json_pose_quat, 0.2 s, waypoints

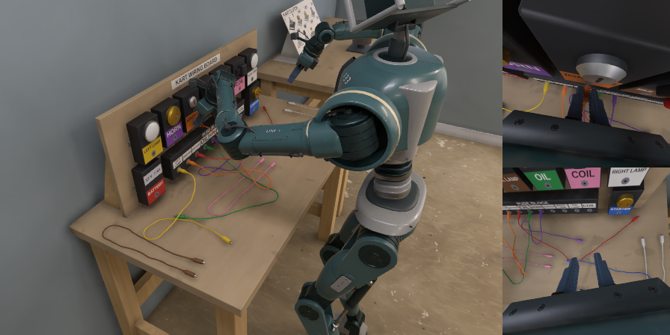R 435 -371 277, 50 12 -86, 23 -97 0, 28. L 636 -17 206, 54 0 -84, -3 -100 -2, 12. Base. Camera -90 954 882, 38 -71 -59, -88 -47 -1
{"right": {"position": [0.435, -0.371, 0.277], "rotation": [0.032, -0.957, -0.114, -0.263], "gripper": 0.028}, "left": {"position": [0.636, -0.017, 0.206], "rotation": [0.004, -0.960, 0.015, -0.280], "gripper": 0.012}, "base": [0.000, 0.000, 0.000]}

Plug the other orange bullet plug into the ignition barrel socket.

{"right": {"position": [0.435, -0.370, 0.277]}, "left": {"position": [0.647, -0.016, 0.206], "rotation": [0.004, -0.959, 0.014, -0.283], "gripper": 0.000}}
